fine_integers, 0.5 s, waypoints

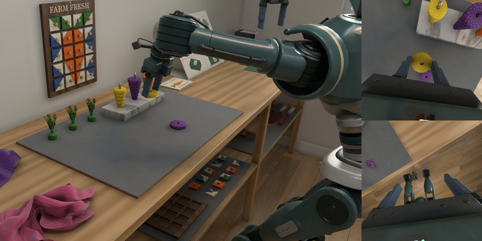R 396 -130 1143, 0 0 -100, 0 -100 0, 110. L 521 314 935, 24 9 -97, 33 -95 0, 51. Base. Camera -383 1031 1366, 66 -63 -42, -67 -74 6
39561,-12989,114327,-31412,-1,-4,11000,52144,31363,93507,-30292,-5084,-3861,5076,0,0,0

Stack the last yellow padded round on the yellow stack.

39562,-13016,114296,-31407,6,6,11000,62793,34188,96354,-30279,-5084,-3941,4108,-8,-8,1
